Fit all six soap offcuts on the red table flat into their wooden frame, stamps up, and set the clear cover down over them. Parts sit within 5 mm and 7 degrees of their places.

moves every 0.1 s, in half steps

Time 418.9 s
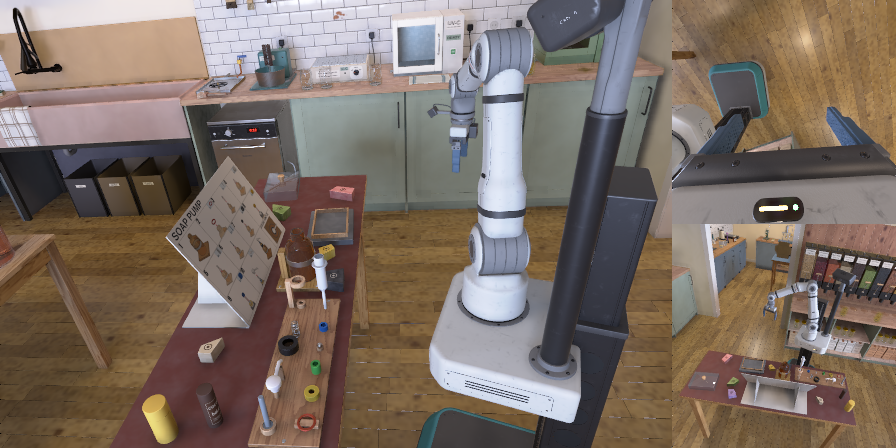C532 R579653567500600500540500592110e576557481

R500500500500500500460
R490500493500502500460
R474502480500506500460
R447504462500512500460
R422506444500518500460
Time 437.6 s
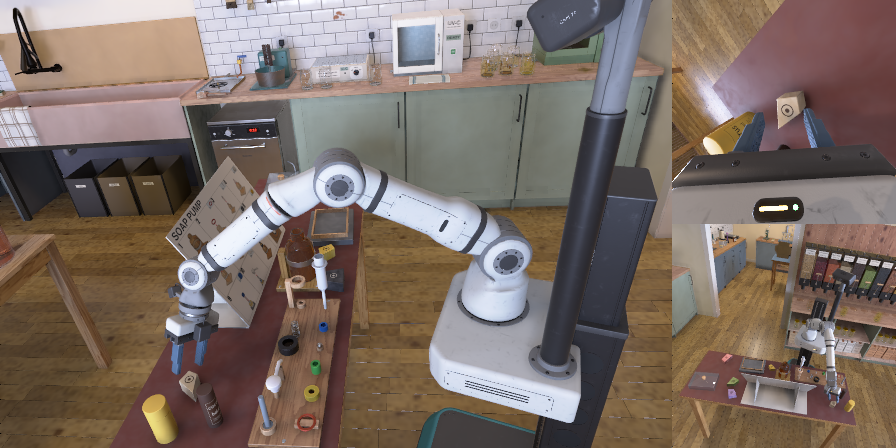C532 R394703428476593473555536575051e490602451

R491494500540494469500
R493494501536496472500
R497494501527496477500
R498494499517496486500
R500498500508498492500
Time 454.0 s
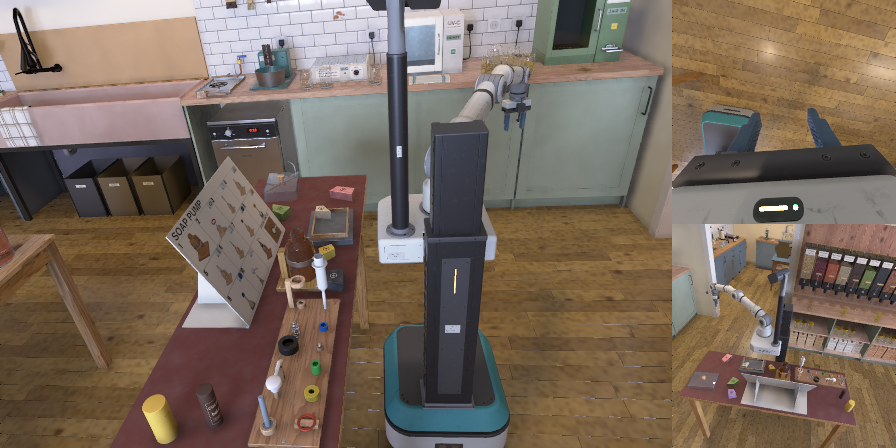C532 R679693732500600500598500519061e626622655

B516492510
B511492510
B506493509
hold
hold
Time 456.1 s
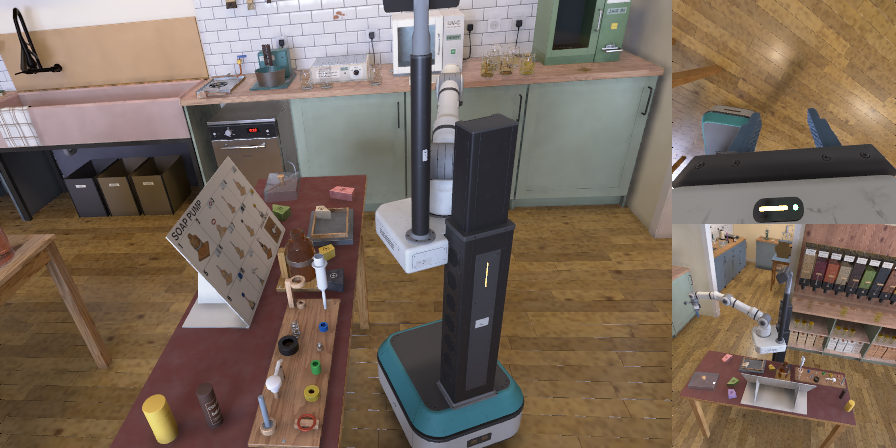C532 R610693762500600500583500555061e591622671

B498517585
R500500500500500500500 B499519573
R503500499 B500520559
B501522541
R503502499
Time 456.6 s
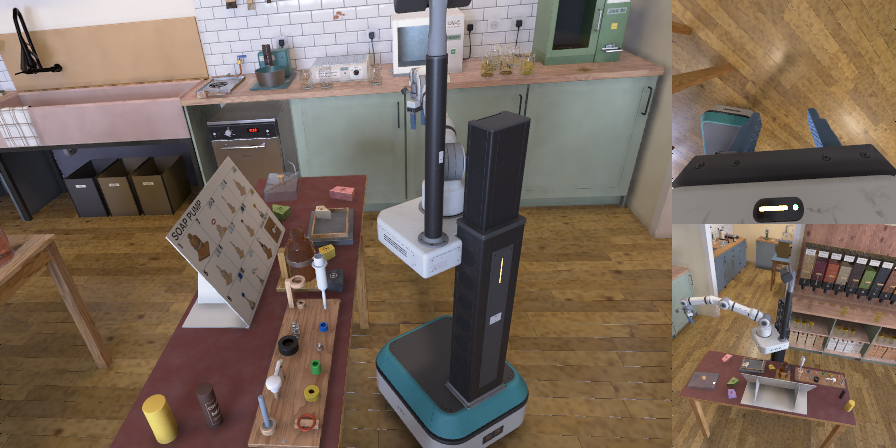C532 R579693765500600500573500568061e574622672

R504500500
hold
R502500501
hold
hold
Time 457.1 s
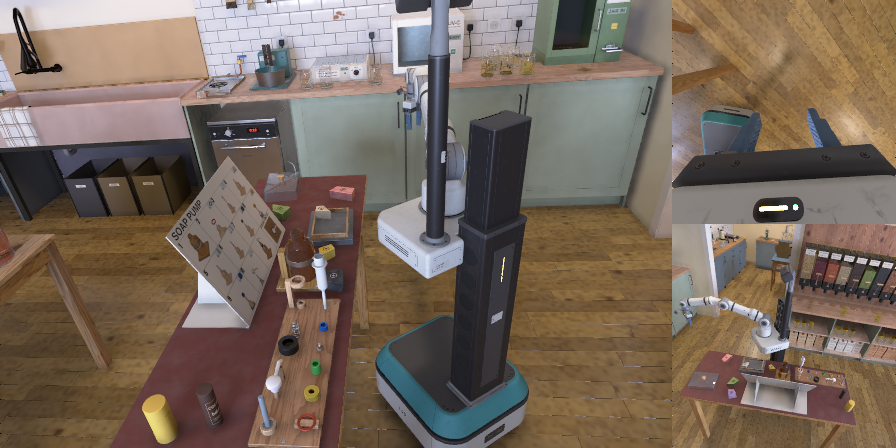C532 R574693765500600500571500570061e572622673

R500500500
hold
hold
hold
R491498481500502500507 B500500500
R481496459
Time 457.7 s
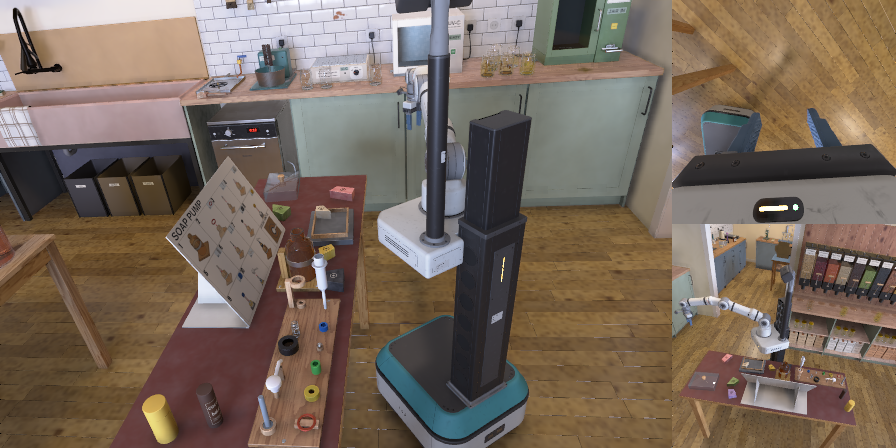C532 R574694764500600500571500570061e572620672

R466486428500504500500
R457488407500506500500
R448488393500506500500
R446488383498508499500
R445488380498508499500
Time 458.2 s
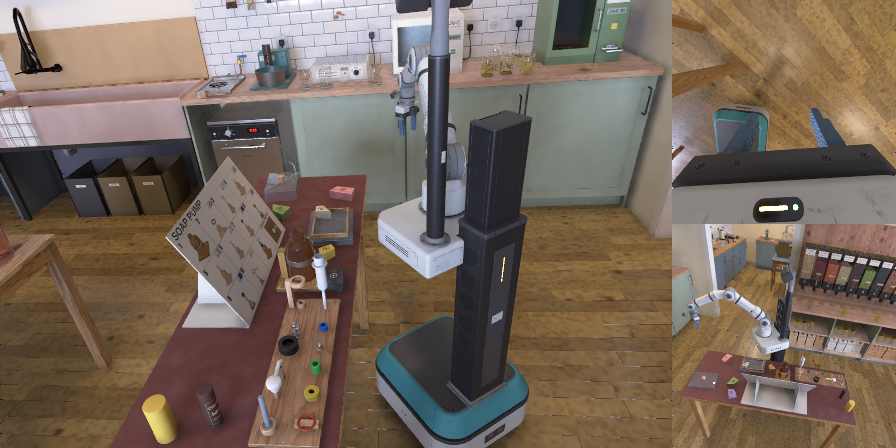C532 R562690740500600501575499566068e567591655

R444490382497508501500
R444490382497508501500
R446492383498508499500
R446494383498506499500
R444494382499506502500
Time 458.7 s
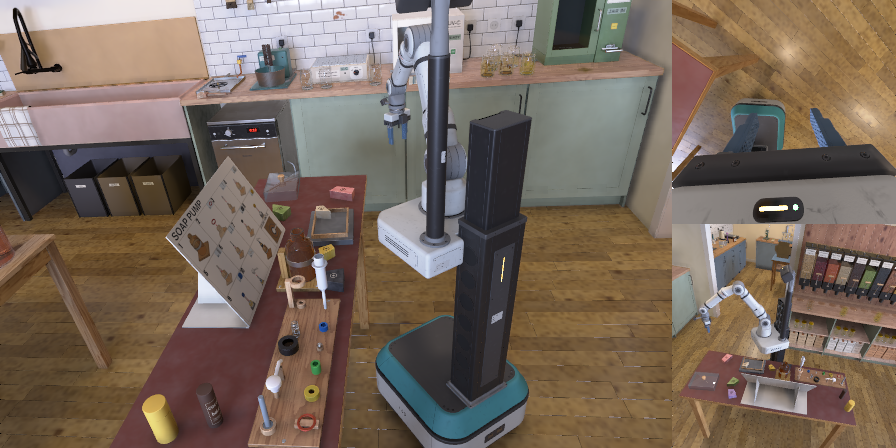C532 R547688709500600501579499561068e560573635

R444494382499508502500
R444494382498508499500
R444496382498508499500
R446498383497508501500
R446498383497506501500
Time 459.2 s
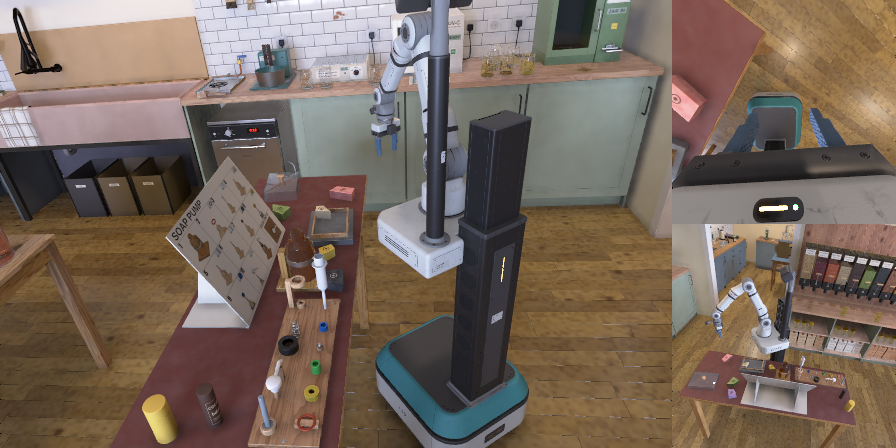C532 R534686681500600501583499556068e557562615

R444500384497506501500
R444502384500508500500
R444502384500508500500
R444502382497508501500
R444504384497508501500
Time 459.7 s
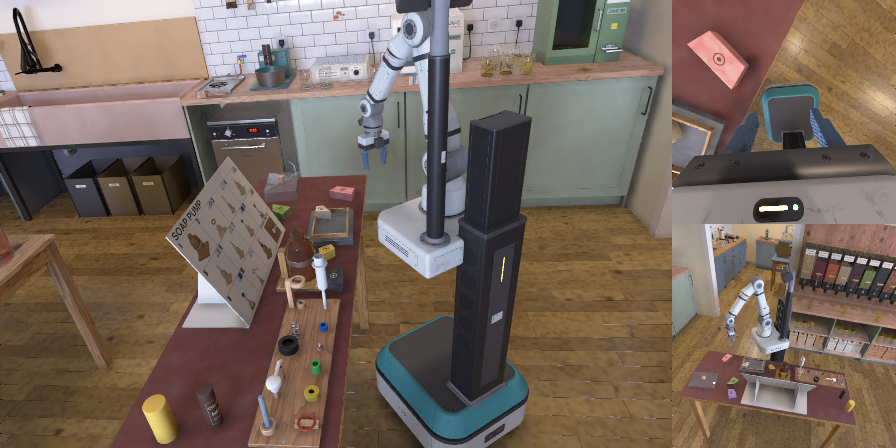C532 R520687650500600501587499550068e555557598

R444506384497508501500
R444508384499506502500
R444508384500506500500
R442510383498508499500
R442510383497508501500
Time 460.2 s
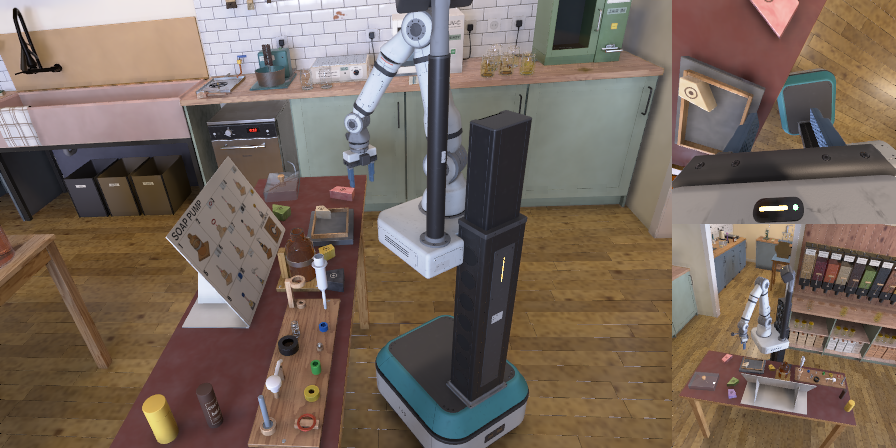C532 R506688619500600501590499544068e553556587

R442512383497508501500
R442512383497506501500
R440514382497506501500
R440514382497508501500
R442516381497508501500
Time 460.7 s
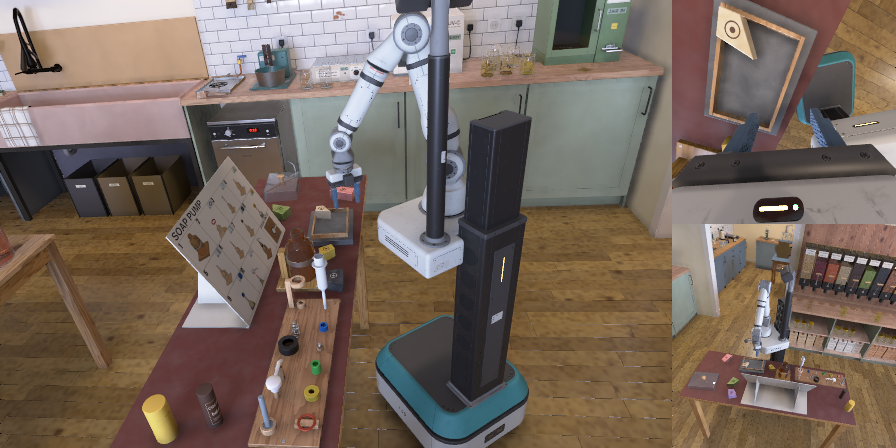C532 R490692585500600501593500537068e544558580

R442516383500508500500
R442516383500508500500
R443518386497506501500
R449522397497506501500
R464530432
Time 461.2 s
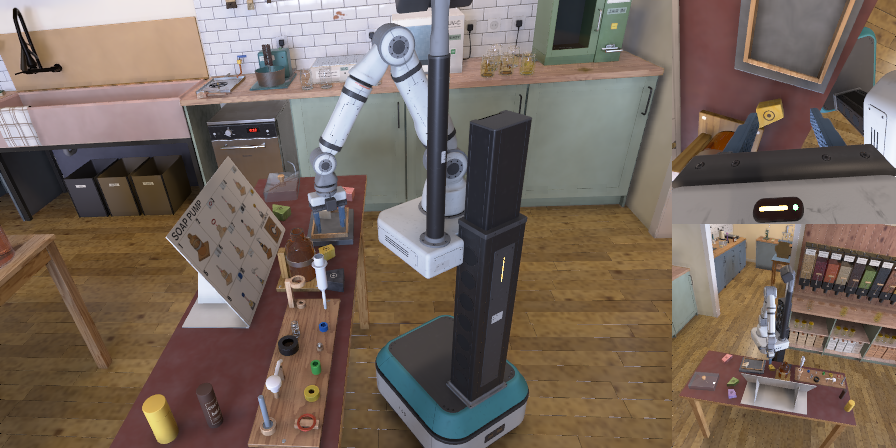C532 R477696558500600501595500531068e530563568

R480536465
R491524490
hold
R498500499
hold
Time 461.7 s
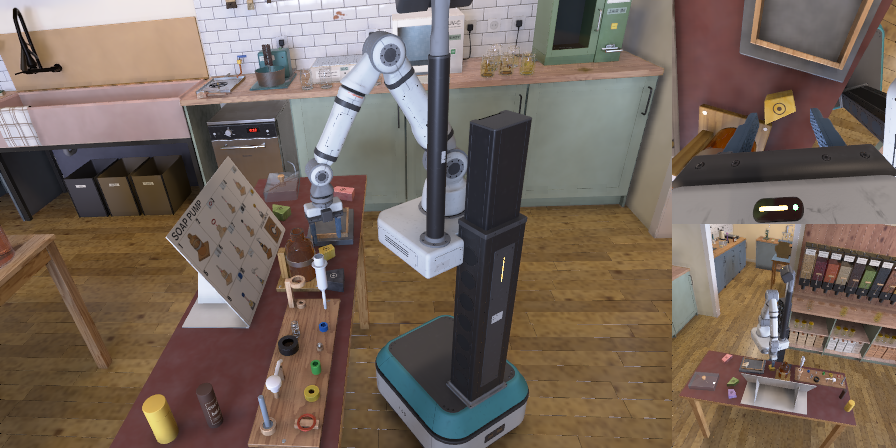C532 R474702551500600500595500530068e525566565

hold
hold
R497514501
R493528501500502500500
R490540502
